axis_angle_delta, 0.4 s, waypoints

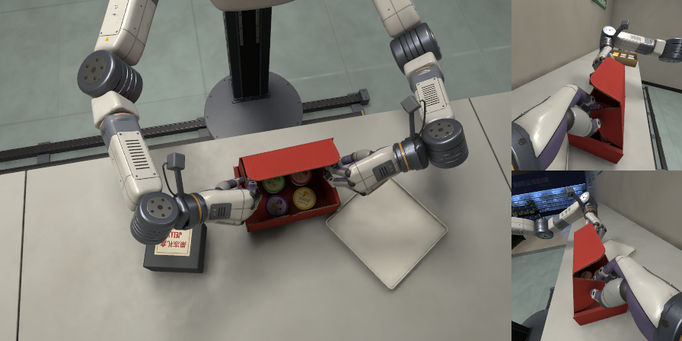R 608 -117 153, -61 35 -71, 45 89 6, 0, tips 12 38 123, 21 49 124, 2 55 128, -13 54 123, -27 50 110. L 602 67 151, -48 -51 -71, -62 78 -14, 0, tips 9 -40 123, 22 -49 123, 2 -56 128, -10 -43 56, -22 -42 51. Base. Camera 873 -140 883, -36 6 -93, 18 98 -1

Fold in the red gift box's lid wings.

right position: 0.0 0.4 -0.1; rotation: -0.35 -0.02 0.94 0.4; thumb: 0.6 2.7 -1.2; index: -0.1 -0.8 -0.4; middle: 0.3 -1.2 -0.7; ring: 0.1 -0.7 -0.3; little: 0.0 0.0 0.0
left position: 0.0 -0.2 -0.2; rotation: 0.06 0.09 0.99 0.6; thumb: 1.0 -2.7 -1.2; index: -0.1 0.8 -0.3; middle: 0.3 1.9 -1.1; ring: 0.0 0.1 0.0; little: 0.1 0.0 0.1
base: 0.0 0.0 0.0
